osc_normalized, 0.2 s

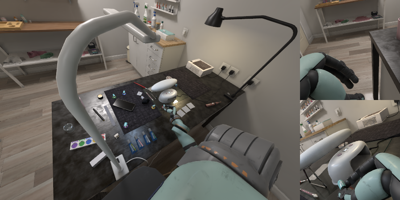R 365 -450 48, 93 11 -34, 12 -99 0, 0, tips 12 32 104, 13 47 105, 6 37 59. L 418 311 116, 9 -56 -82, -99 -17 0, 17, tips 13 -24 104, 20 -54 105, 6 -54 106. Base. Head -40 41. Camera 142 -55 579, 46 -49 -74, -64 -76 11

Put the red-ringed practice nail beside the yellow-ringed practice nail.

[-0.002, 0.276, -0.019, -0.003, 0.005, 0.132, 1.00, 0.000, 0.000, 0.000, 0.000, 0.000, 0.000, 0.000, 0.000, 0.000, 0.000, 0.000, 0.000, 0.000, 0.000, 0.000, 0.57, 0.000, 0.000, 0.000, 0.000, 0.000, 0.000, 0.000, 0.000, 0.000, 0.000, 0.000, 0.000, 0.000, 0.000]
